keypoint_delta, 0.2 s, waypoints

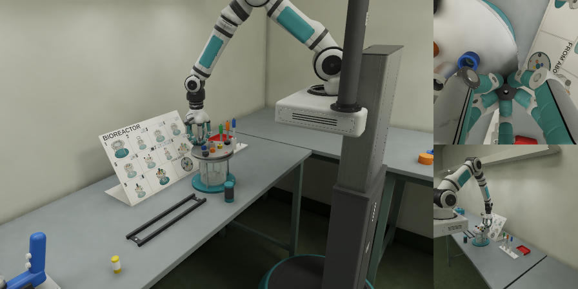R -97 496 1250, 0 100 0, -24 0 97, 20, tips 0 -19 146, 18 -7 146, 11 15 146, -10 14 146, -17 -5 146. Base. Camera 673, -1 38 92, 100 4 0

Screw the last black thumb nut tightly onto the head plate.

R499500500487500514514500486t500515491i480510487m488483488r513484488l521502487 B500500500
